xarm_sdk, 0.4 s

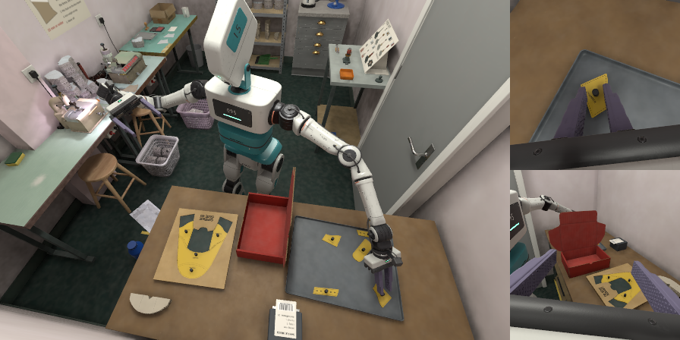R 392 -278 428, 14 96 -23, 98 -16 -10, 128. L 433 850 56, 40 44 -80, 74 -67 0, 28. Base. Camera 843 507 1078, -54 -31 -79, -48 88 -2
right.set_servo_cartesian([392.1, -278.3, 428.0, -156.9, -75.6, 58.3])
right.set_gripper_position(850)
left.set_servo_cartesian([432.6, 849.9, 55.7, 179.9, -36.6, 47.8])
left.set_gripper_position(187)
base.move(0.0, 0.0, 0.0)

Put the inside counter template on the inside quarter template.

left.set_servo_cartesian([436.3, 853.7, 47.6, 179.9, -36.5, 47.7])
